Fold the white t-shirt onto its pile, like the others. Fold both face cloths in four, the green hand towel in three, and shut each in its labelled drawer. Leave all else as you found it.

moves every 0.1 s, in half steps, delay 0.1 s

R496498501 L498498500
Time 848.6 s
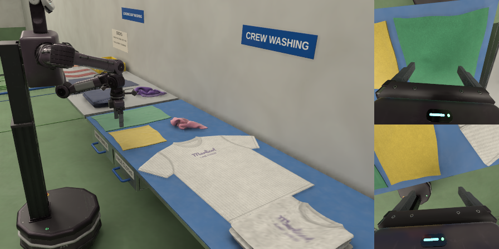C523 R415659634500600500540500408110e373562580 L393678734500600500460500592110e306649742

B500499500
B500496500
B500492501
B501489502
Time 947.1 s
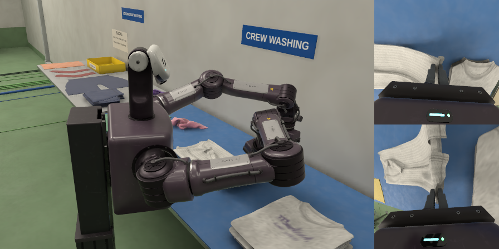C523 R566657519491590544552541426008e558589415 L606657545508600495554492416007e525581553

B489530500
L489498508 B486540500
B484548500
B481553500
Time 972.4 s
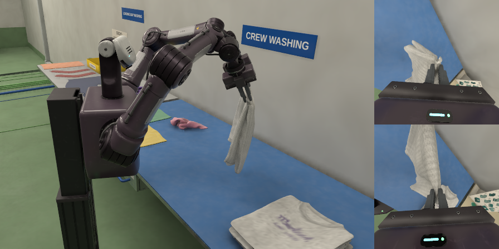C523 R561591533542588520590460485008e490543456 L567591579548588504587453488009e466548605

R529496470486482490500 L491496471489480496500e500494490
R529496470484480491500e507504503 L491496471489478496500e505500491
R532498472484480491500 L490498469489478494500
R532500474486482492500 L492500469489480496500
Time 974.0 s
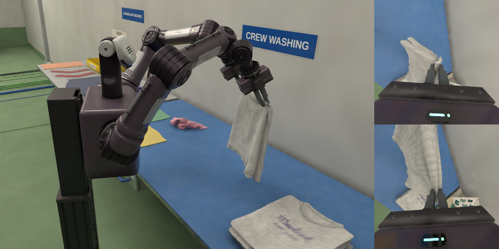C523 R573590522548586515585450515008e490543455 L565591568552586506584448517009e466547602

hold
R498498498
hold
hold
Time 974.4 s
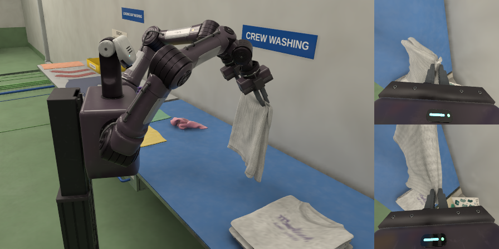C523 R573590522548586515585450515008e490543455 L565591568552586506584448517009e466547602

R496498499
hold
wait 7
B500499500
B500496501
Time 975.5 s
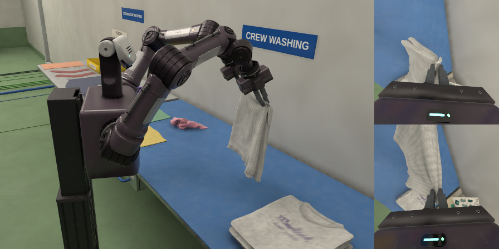C523 R573590522548586515585450515008e490543455 L565591568552586506584448517009e466547602

B501489504
B502482507
B503475510
B503468513
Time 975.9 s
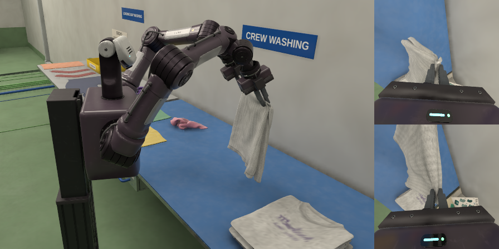C523 R574590521548586515585450517008e492543451 L565591567552585506584448519009e466547598

B503462515
B504457517
B505452520
B506448522
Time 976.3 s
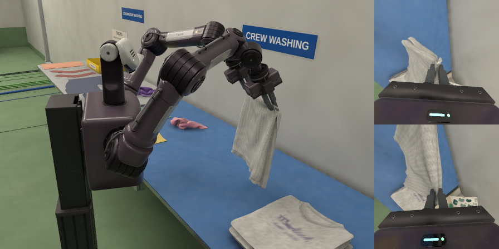C523 R579590510547586518584450521008e503543435 L568591555551585509582448523009e468547579

B506444523
B506440523
B506438524
B507437526
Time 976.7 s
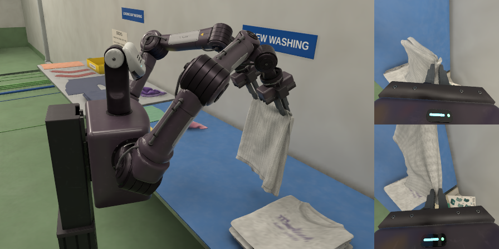C523 R588590497545586521582450527008e517543415 L573591541550586513581448529009e471547557

B507436526
B507436526
B507436526
B507438525
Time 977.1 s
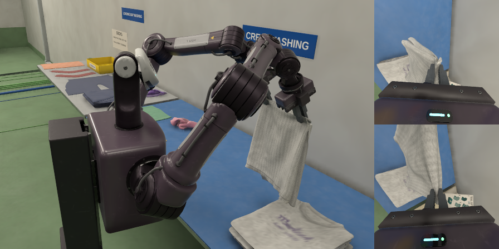C523 R596590484544586525580450533008e529543401 L578591527549585516578448534009e475547539

B506441524
B505444523
B505447521
B505452519
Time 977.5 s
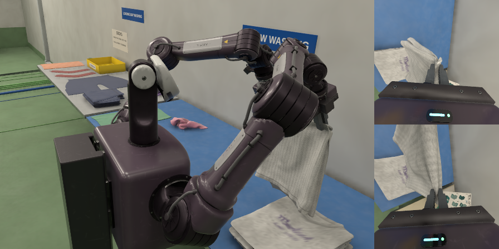C523 R607590471542586528578450539008e546543383 L586591512548586520576448540009e481547517

B505457517
B504463515
B503469513
B502475510
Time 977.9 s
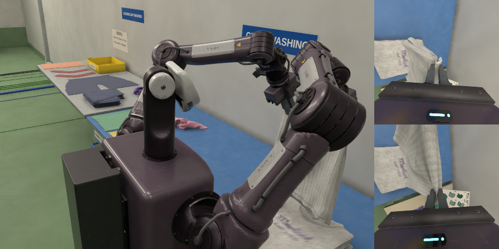C523 R615590462540586530575450543008e559543371 L592591502547586523573448544009e487547502

B502482508
B501489505
hold
hold
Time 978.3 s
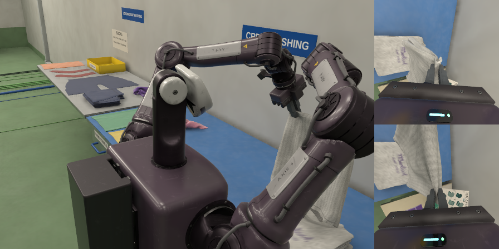C523 R619590459539586531574450545008e565543366 L594591498546585524572448546009e490547495

hold
hold
hold
hold
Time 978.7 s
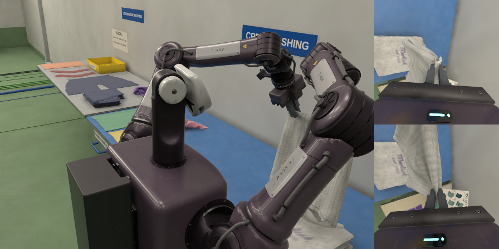C523 R618590459539586531574450545008e565543366 L594591499546585524572448546009e490547495

hold
hold
hold
hold
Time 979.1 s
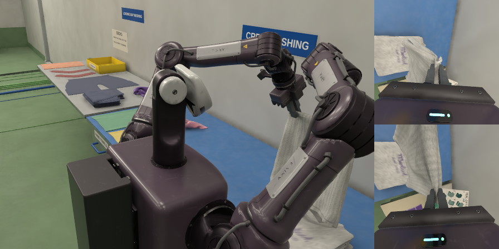C523 R618590459539586531574450545008e565543366 L594591499546586524572448546009e490547495

hold
hold
hold
R511494506501500496500 L509492506502498498500
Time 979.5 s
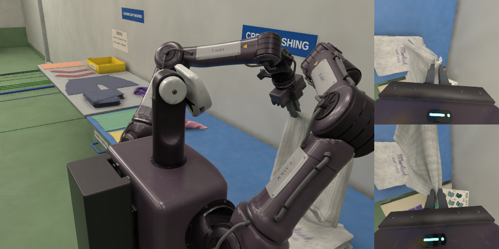C523 R618590459539586531574450545008e565543366 L594591499546585524572448546009e490547495

R525488516503500491500e510510525 L523486516505498495500
R541486523504500489500e518516531 L539484524509498492500
R550486530504500487500 L548484528508496490500
R552486531506500487500 L550486528510496490500
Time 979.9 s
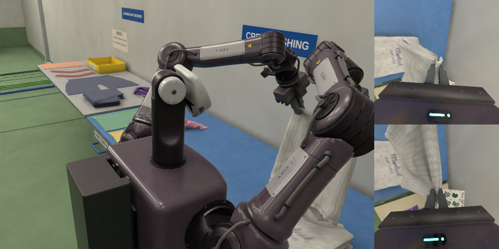C523 R624588462544584533572445544008e567545370 L599588502548583527570444545009e493547493

R552488531505500485500 L548488530510496490500
R550492528505498485500 L546490530510498490500
R548494530507500484500 L546494530510498490500
R552498531508500486500 L550498530510498488500
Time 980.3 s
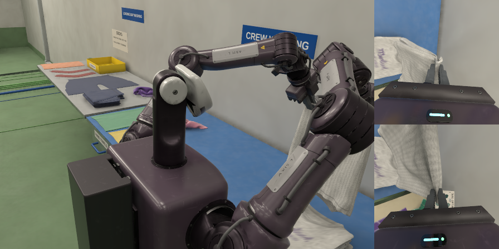C523 R636586470552578536565437542008e569547377 L611586509553578534565437542009e501549489

R557504533506500489500 L553504533508498488500
R557514535506500489500 L557514535508498488500
R555520533508500486500 L557522535508500488500e540530495
R543526527508500486500 L546526528508500488500
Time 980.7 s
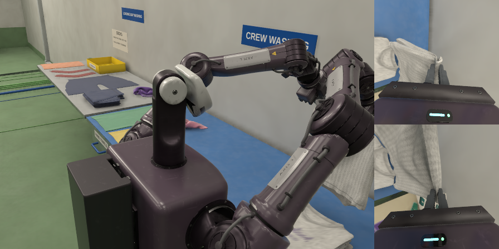C523 R649588478558571539560430538008e572553385 L624588517558571540560430538009e509554488

R529528517508500490500 L527528517506500489500
R507532503503500495500 L505532503503500493500
R488540490498500500500 L486540492498500500500
R475546482497500505500 L473546484497500505500
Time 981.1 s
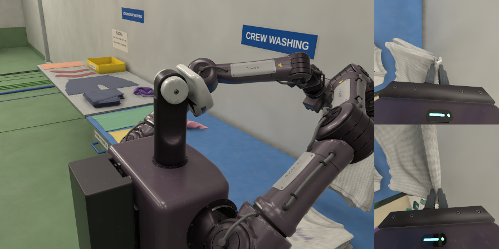C523 R656596482562566542556425536008e577557385 L631596521562566542556425535009e512558491

R468552477497500505500 L466552478497500505500
R463554476497500505500 L463554474495500507500
R463554474495500507500 L463554474495500507500
R465552474493500507500 L463550476495498507500e492504512
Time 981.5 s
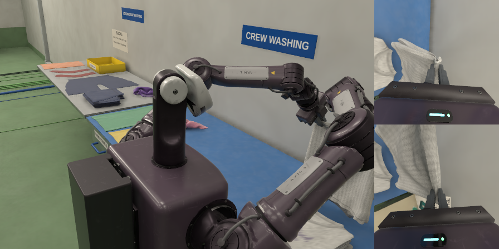C523 R650607478560569540558428537008e579558380 L625607517560569540559428537009e508558496

R463548474494500509500 L464548478494498509500e493502507
R463546474494500509500 L463546476494500509500
R463544474494500509500 L461546474494500509500
R461546474494500509500 L459544475494500509500
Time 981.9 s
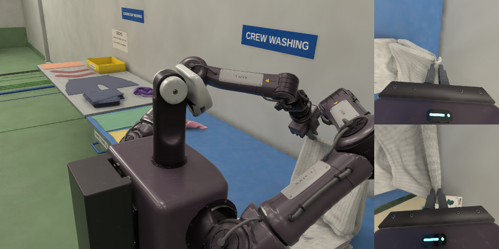C523 R643618472555575537563433540008e582558375 L617618512555575538563433540009e505559499

R461544474494500509500 L459544475494500509500
R459544473494500509500 L459544475492500510500
R459542473494498509500 L459542475492500510500
R459542473492498510500 L459542473494500509500
